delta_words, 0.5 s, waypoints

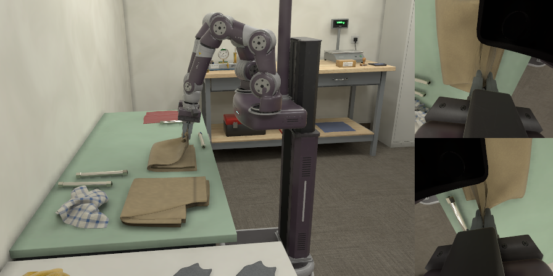R -115 509 1658, -18 98 -1, -98 -18 -7, 8. L -104 510 1530, -17 99 -2, 98 17 7, 11. Base. Camera 759, -1 32 95, 100 2 0

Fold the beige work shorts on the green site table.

R right 24 down 30 away 3 tipleft 3 close 3 L right 25 down 30 away 1 tipleft 3 close 5 B500500500
